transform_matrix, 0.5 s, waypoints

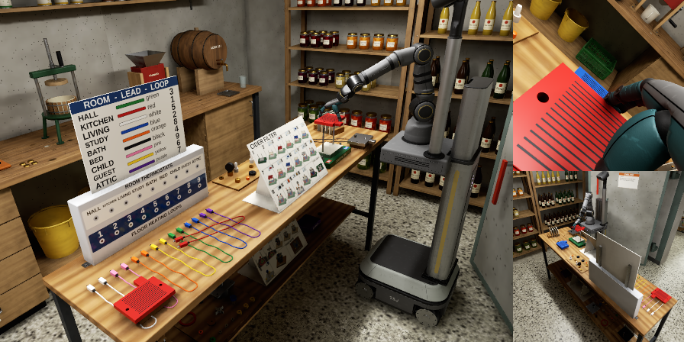R 430 239 206, 1 9 -100, 100 0 1, 81, tips 12 -18 100, 18 93 103, 3 91 104. Base. Camera -411 1893 823, 56 -70 -44, -79 -61 -4
matrix: -0.003 1.000 0.015 0.430 0.996 0.002 0.088 0.239 0.088 0.015 -0.996 0.206; gripper: 0.081; thumb: 0.012 -0.018 0.100; index: 0.018 0.093 0.103; middle: 0.003 0.091 0.104
base: 0.000 0.000 0.000

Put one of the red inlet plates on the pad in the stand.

matrix: -0.013 1.000 0.017 0.432 0.996 0.012 0.092 0.239 0.092 0.019 -0.996 0.196; thumb: 0.012 0.000 0.105; index: 0.018 0.081 0.106; middle: 0.003 0.077 0.105
